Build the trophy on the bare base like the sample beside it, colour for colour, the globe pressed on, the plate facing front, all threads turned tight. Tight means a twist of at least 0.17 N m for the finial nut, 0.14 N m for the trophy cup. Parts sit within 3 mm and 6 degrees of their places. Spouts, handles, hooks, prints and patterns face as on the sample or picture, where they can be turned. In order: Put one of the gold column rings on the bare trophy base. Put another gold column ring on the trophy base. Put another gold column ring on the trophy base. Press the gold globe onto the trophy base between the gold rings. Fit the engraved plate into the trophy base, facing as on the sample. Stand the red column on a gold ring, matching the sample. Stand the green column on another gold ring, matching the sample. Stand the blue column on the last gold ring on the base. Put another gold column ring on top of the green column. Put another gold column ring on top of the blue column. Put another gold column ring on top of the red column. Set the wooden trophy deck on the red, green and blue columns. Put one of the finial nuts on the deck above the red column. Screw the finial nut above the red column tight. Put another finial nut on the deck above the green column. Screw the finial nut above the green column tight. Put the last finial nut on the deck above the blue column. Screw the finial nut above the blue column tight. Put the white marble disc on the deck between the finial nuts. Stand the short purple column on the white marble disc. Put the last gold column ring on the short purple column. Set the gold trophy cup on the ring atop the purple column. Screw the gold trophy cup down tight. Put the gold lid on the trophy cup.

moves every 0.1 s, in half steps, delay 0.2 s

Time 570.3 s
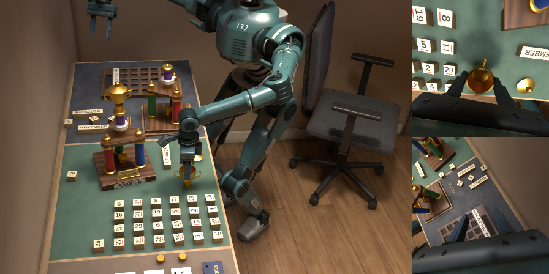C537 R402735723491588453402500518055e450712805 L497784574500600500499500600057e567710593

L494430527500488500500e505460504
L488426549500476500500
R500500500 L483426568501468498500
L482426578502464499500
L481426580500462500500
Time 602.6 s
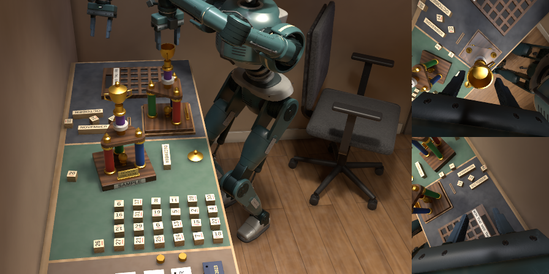C537 R402735723491588453402500518055e450712805 L475718672499600501560500580067e532676626

L500500500500386500500
L500500500501388498500
L500500500501388498500
L500500500500388500500e517468520
L500500500500388500500
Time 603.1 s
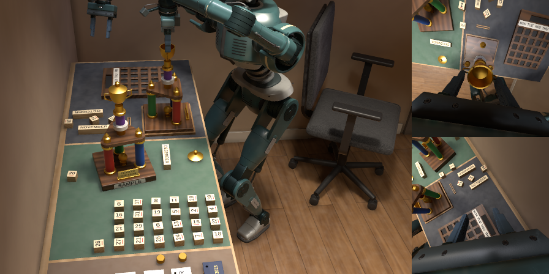C537 R402735723491588453402500518055e450712805 L474718672499600501471499596067e536669629

L500500500501388498500
L500500500501386498500
L500500500500388500500
L500502500500394500500
L500516500500420500500
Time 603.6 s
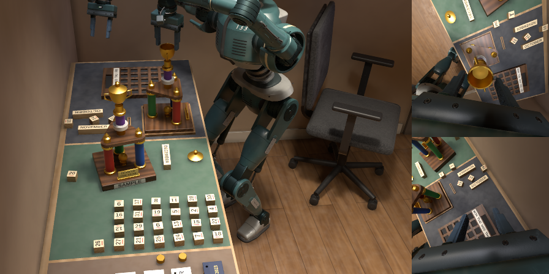C537 R402735723491588453402500518055e450712805 L474718672499600501403499524067e540661635

L500528500501450498500e504490514
L501520498501478498500
L501506498500492500500
hold
L500500500500500500497
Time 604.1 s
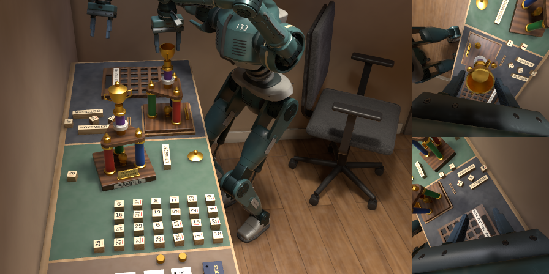C537 R402735723491588453402500518055e450712805 L474722672499600501404500473067e541658639

L500500500500502500500
L499500502500502500497
hold
L500500500500500500497
hold
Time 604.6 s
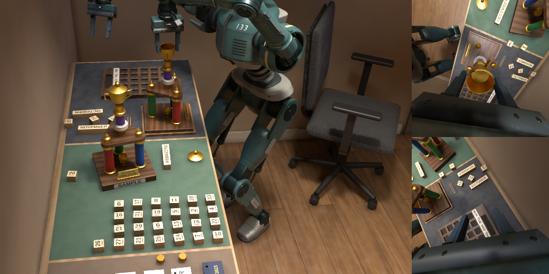C537 R402735723491588453402500518055e450712805 L474722672499600501404499473061e541658639

L500500500500500500497
hold
L500500500
hold
L500500500500510500500
L500500500500548500500
L500500500499588502500
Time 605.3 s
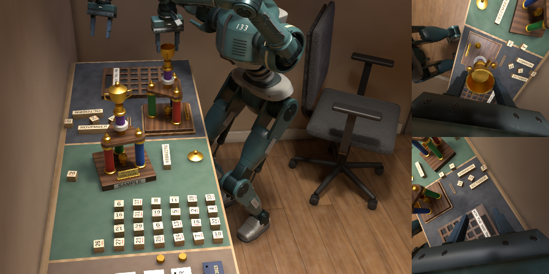C537 R402735723491588453402500518055e450712805 L474722672499600501404499473057e541658638

L500500500499604502500
L500500500500608500500
L502500501500608500500
L502500501499608502500
L502500501499608502500
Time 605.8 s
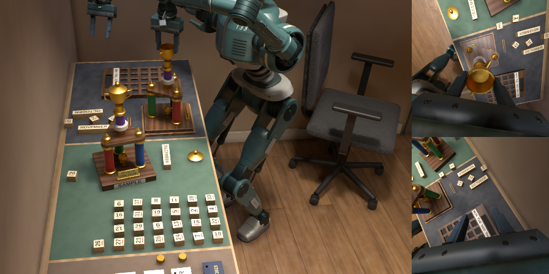C537 R402735723491588453402500518055e450712805 L474722672499600501421499561057e537666631

L502500501502608501500e488524484
L502500501502608501500
L502500501499608502500
L502500501499608502500
L502500501500608500500
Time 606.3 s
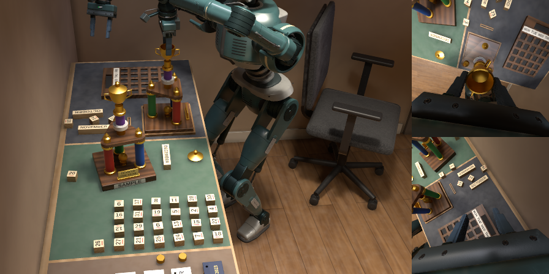C537 R402735724491588453402500518055e450712805 L474722672499600501498499600057e534673627

L502500501500608500500
L502500501500608500500
L502500501500608500500
L502500499500598500500e493518496
L501500498500560500497
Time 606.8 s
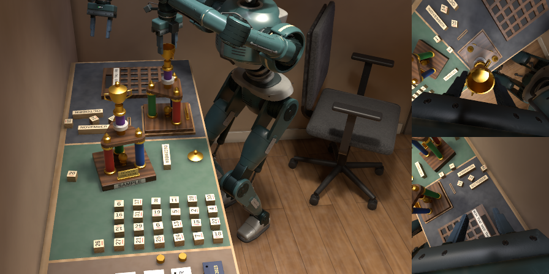C537 R402735724491588453402500518055e450712805 L474722672499600501582500557057e531681624

hold
L500500500500502500500
hold
hold
hold
L501500498500500500510
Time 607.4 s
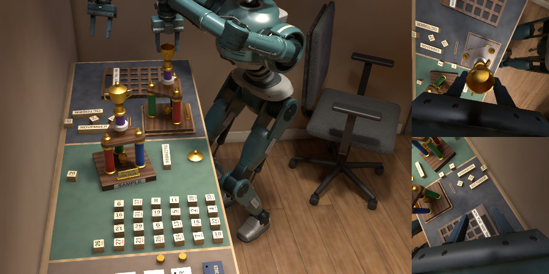C537 R402735723491588453402500518055e450713805 L474722672499600501597501523057e530682624

hold
hold
hold
L499496502500496500500
L500484500500482500500
L500472500500462500500
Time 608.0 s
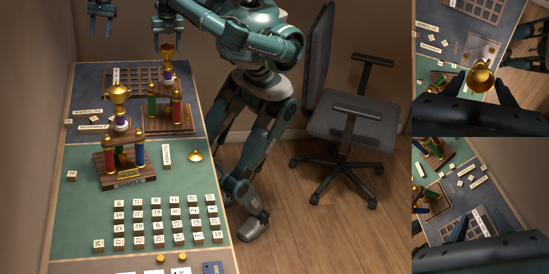C537 R402735723491588453402500518055e450713805 L474721672499600501597501524067e530681624

L500480500500430500500
L500494500500404500500
L500500500500390500500
L500500500501388498500
L500500500501386498500e515468513
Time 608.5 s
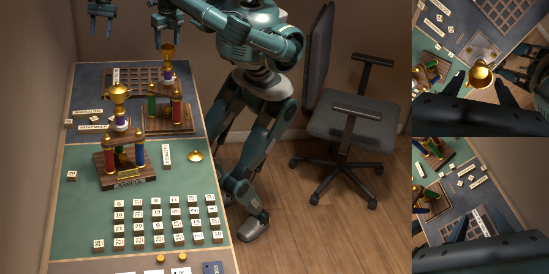C537 R402735723491588453402500518055e450713805 L474718672499600501568500573067e533676626

L500500500500386500500
L500500500500388500500
L500500500501386498500
L500500500502388499500
L500500500500388500500
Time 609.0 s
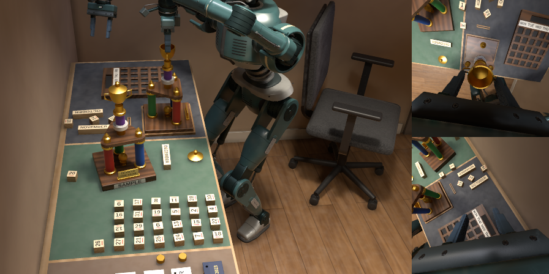C537 R402735723491588453402500518055e450712805 L474718672499600501461499592067e536668630

L501500498500388500500e518466524
L500500500501390498500
L500500500501388498500
L500504500500394500500
L500516500500420500500
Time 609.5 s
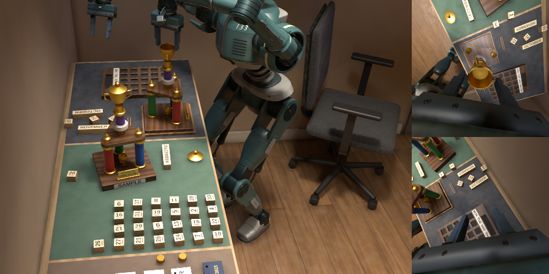C537 R402735724491588453402500518055e450712805 L474718672499600501403499525067e540660636

L500526500500450500500
L500520500500476500500
hold
hold
L500500500500502500497
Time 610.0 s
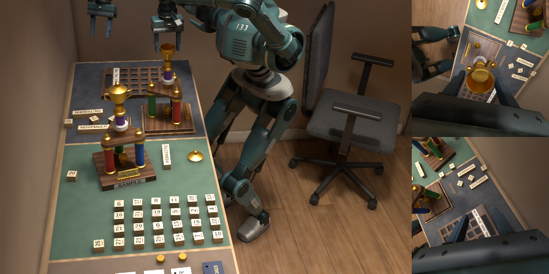C537 R402735723491588453402500518055e450712805 L474722672498600501404499472067e541658638

hold
L500500500500500500497
hold
L500500500500500500497
hold
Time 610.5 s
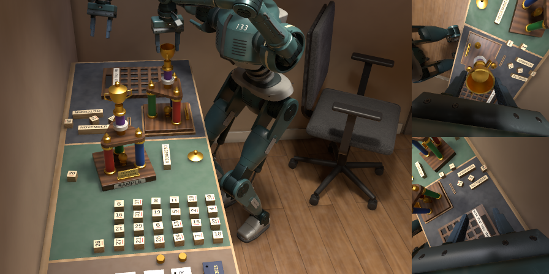C537 R402735723491588453402500518055e450712805 L474722672498600501404499472061e541658638

L500500500500500500497
hold
L500500500500510500500
L500500500500550500500
L500500500500588500500
L500500500500604500500
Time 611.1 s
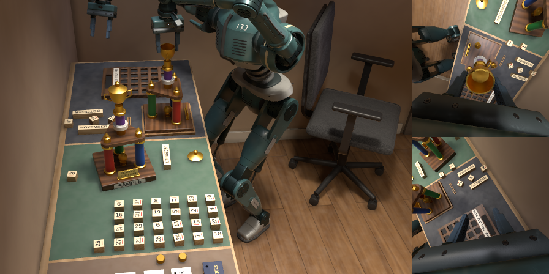C537 R402735723491588453402500518055e450712805 L474722672499600501402499479057e541659637

L500500500500608500500
L500500500499610502500e490526478
L502500501499608502500
L502500501499608502500
L502500501500610500500
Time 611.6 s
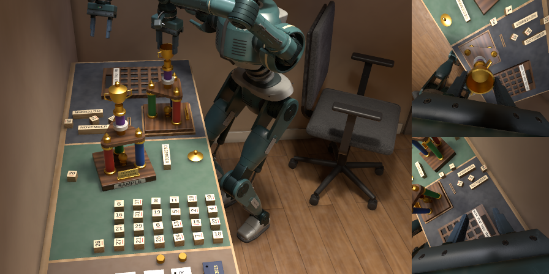C537 R402735724491588453402500518055e450713805 L474722672499600501427499568057e537667631

L502500501500608500500
L502500501502608501500
L502500501502608501500e489524487
L502500501499608502500
L502500501499610502500
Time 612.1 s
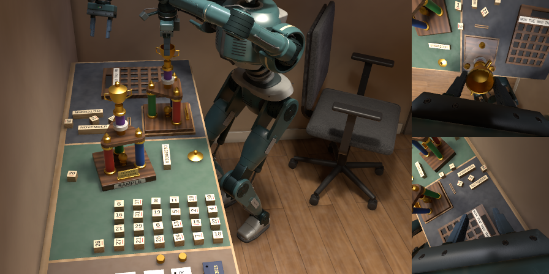C537 R402735723491588453402500518055e450712805 L474722672499600501526499596057e533674626

L502500501500608500500
L502500501500606500500
L500500500500598500500
L500500500500562500500
hold
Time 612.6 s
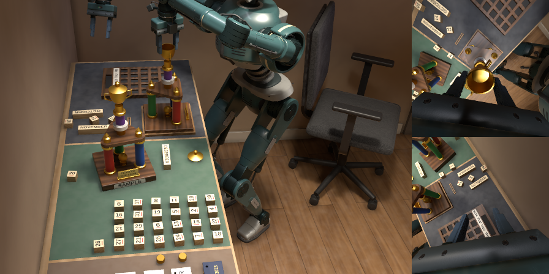C537 R402735723491588453402500518055e450712805 L474722672499600501595501532057e530681624

hold
L500500500500500500510
hold
hold
hold
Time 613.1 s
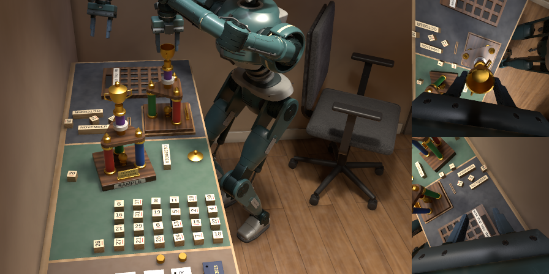C537 R402735723491588453402500518055e450712805 L474722672499600501597501523065e530682624

hold
L500490500500490500500
L500474500500474500500
L500474500500446500500e512472510
L500486500500414500500e514470508
L501498498500394500500e515472506
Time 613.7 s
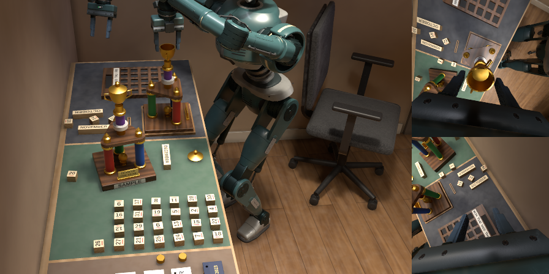C537 R402735723491588453402500518055e450712805 L474718672499600501591501542067e531679625

L501500498501388498500
L500500500501386498500
L499500502502386501500
L500500500500388500500
L501500498501388498500e518468518
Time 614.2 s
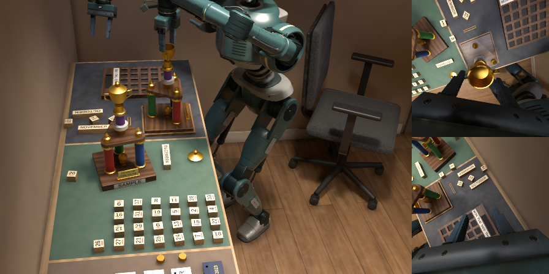C537 R402735723491588453402500518055e450712805 L474718672499600501512499599067e534672628

L500500500501386498500
L500500500500388500500
L500500500500388500500
L500500500501388498500
L500500500501388498500
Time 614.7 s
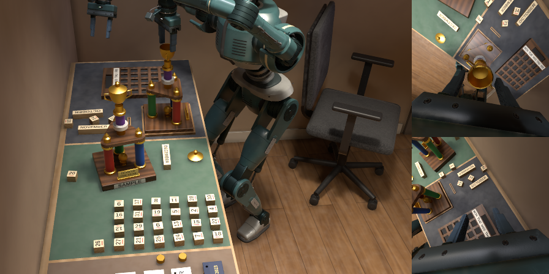C537 R402735724491588453402500518055e450713805 L474718672499600501428498569067e539664633

L500500500500388500500
L500510500500406500500
L500524500500436500500e506486516
L500526500501466498500e502494509
Le501498504
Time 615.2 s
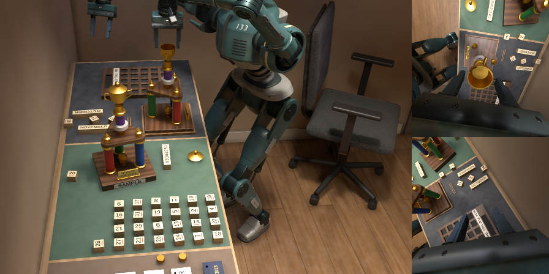C537 R402735724491588453402500518055e450712805 L474719672499600501402499482067e541658638

L500502500500498500500
L500500500500500500497
hold
L500500500500500500497
hold
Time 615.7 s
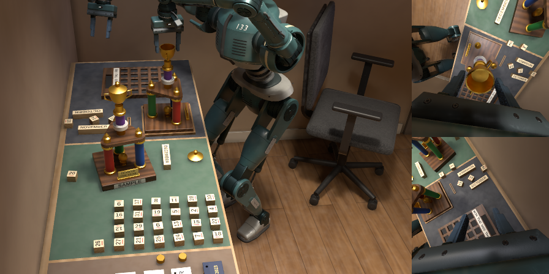C537 R402735723491588453402500518055e450713805 L474722672499600501404499472064e541658639

L500500500500500500497
hold
L500500500500500500497
hold
hold
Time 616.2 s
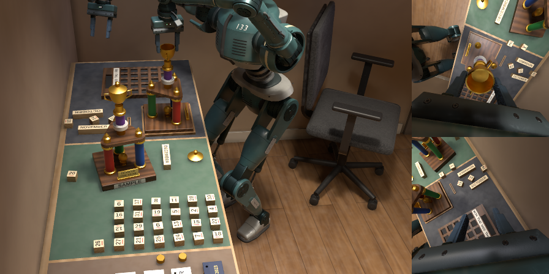C537 R402735723491588453402500518055e450712805 L474722672499600501404500472058e541658639

L500500500500528500500
L500500500499572502500
L500500500499598502500
L500500500499606502500
L500500500499608502500
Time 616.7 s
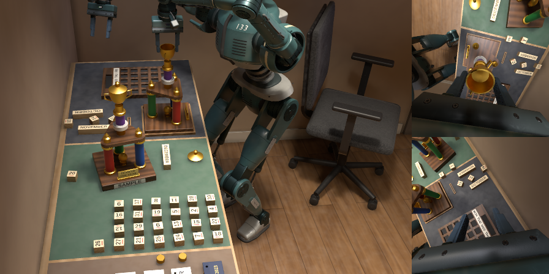C537 R402735723491588453402500518055e450713805 L474722672499600501400499506058e540661635

L500500500499610502500
L500500500502610501500
L500500500502608501500e491524481
L502500501501608502500
L502500501499606502500
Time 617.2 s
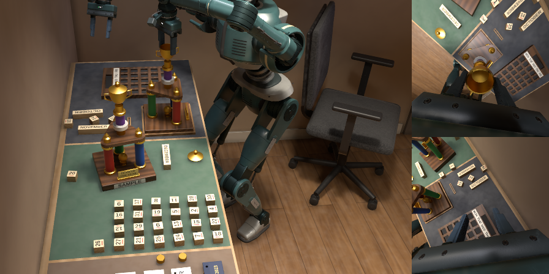C537 R402735723491588453402500518055e450712805 L474722672500600501460499592058e536669629

L502500501499608502500
L502500501499608502500
L502500501500608500500
L502500501500606500500
L500500500500608500500
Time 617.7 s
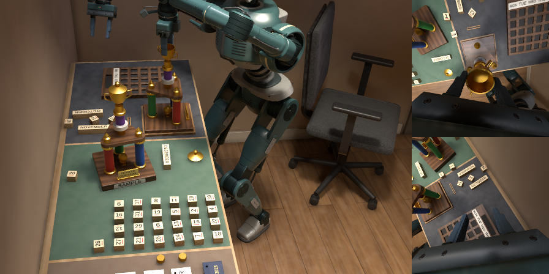C537 R402735723491588453402500518055e450712805 L474722672499600501554500584058e533676625

L500500500500608500500e491520493
L500500500500580500500
L500500500500538500500
hold
hold
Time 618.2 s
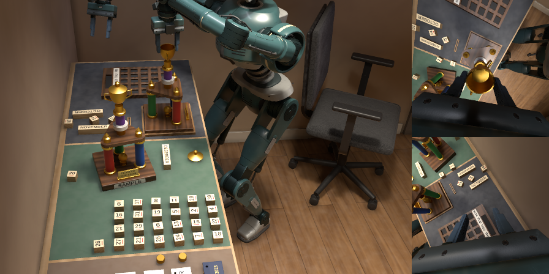C537 R402735723491588453402500518055e450712805 L474722672499600501597501525058e530681624

L500500500500500500510
hold
hold
hold
L500496500500496500500
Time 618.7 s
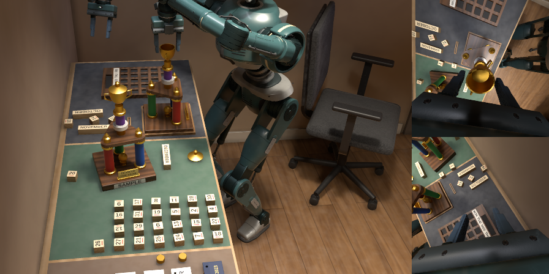C537 R402735723491588453402500518055e450712805 L474722672499600501597501523068e530681624

L500482500500482500500
L500472500500462500500
L500480500500430500500
L502494501500402500500
L501500498500390500500
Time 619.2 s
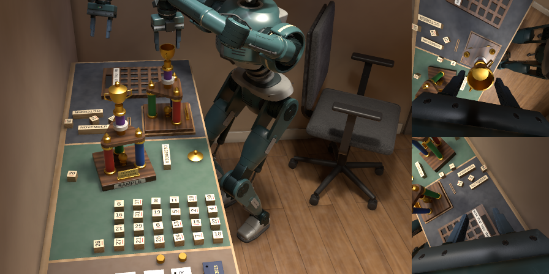C537 R402735724491588453402500518055e450712805 L474718672499600501591501542068e531678625

L500500500502388499500
L500500500502388499500e515470513
L500500500500388500500
L500500500500388500500
L500500500501388498500
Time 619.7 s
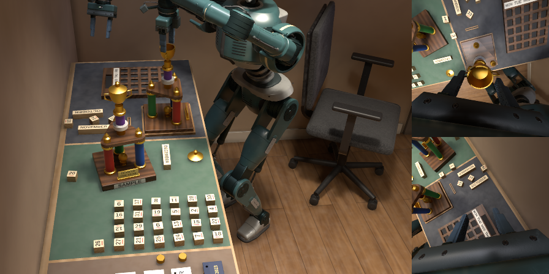C537 R402735723491588453402500518055e450712805 L474718672499600501512499599068e535671628

L501500498501388498500
L500500500501388498500
L500500500500388500500e516468525
L500500500500388500500
L500500500501386498500
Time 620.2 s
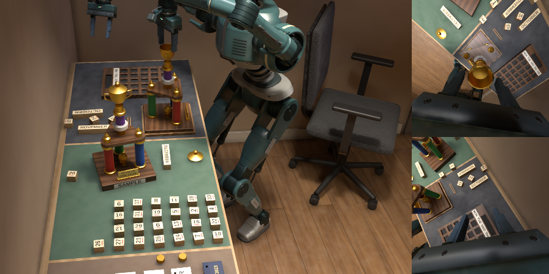C537 R402735723491588453402500518055e450712805 L474718672499600501415498553068e539663633

L500504500501396498500
L498516499500420500500
L500526500500452500500
L500520500500478500500
hold
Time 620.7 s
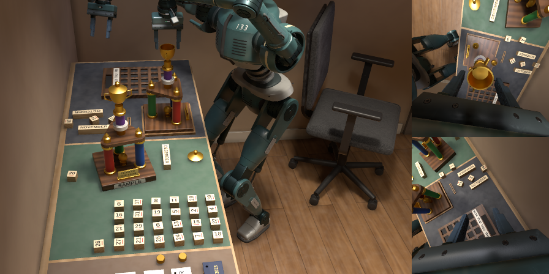C537 R402735724491588453402500518055e450712805 L474720672499600501402499478068e541658639

hold
L500500500500500500497
hold
hold
L500500500500500500497
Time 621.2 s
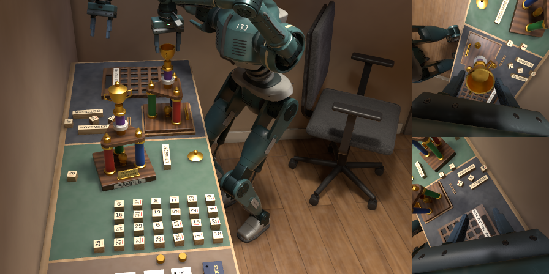C537 R402735723491588453402500518055e450712805 L474722672499600501404499472065e541658639

hold
L500500500500500500497
hold
L500500500500500500497
hold
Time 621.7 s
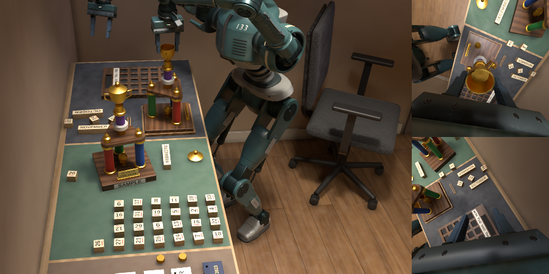C537 R402735723491588453402500518055e450712805 L474722672499600501404499472058e541658639

hold
L500500500500510500500
L500500500500548500500
L500500500500586500500
L500500500500604500500e488524476
L500500500500608500500
L502500501500478500500
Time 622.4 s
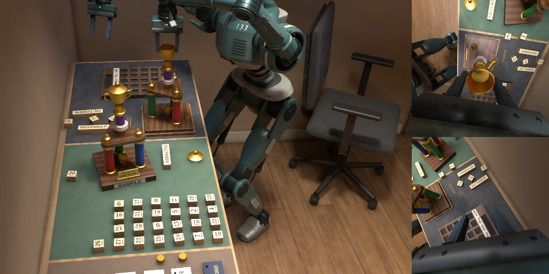C537 R402735723491588453402500518055e450712805 L474722672499600501401499514058e539662635

hold
L500500500500462500497
hold
hold
L500500500500506500500
